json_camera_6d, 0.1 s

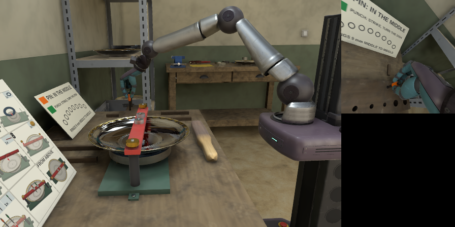R -194 -86 1153, 2 96 28, -92 -9 38, 5, tips 15 34 124, 24 56 126, 6 54 125, -10 40 63, -21 39 58. Base. Camera 1147, -1 -96 -28
{"arm": {"position": [-0.194, -0.086, 1.153], "rotation": [-0.394, 0.265, -0.880, -0.919, -0.094, 0.383], "gripper": 0.005, "thumb": [0.015, 0.034, 0.124], "index": [0.024, 0.056, 0.126], "middle": [0.006, 0.054, 0.125], "ring": [-0.010, 0.040, 0.063], "little": [-0.021, 0.039, 0.058]}, "base": [0.000, 0.000, 0.000]}

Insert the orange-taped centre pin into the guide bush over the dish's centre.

{"arm": {"position": [-0.195, -0.110, 1.146], "rotation": [-0.394, 0.265, -0.880, -0.919, -0.095, 0.383], "gripper": 0.000, "thumb": [0.015, 0.038, 0.123], "index": [0.023, 0.053, 0.125], "middle": [0.006, 0.052, 0.124], "ring": [-0.010, 0.041, 0.061], "little": [-0.021, 0.039, 0.056]}, "base": [0.000, 0.000, 0.000]}
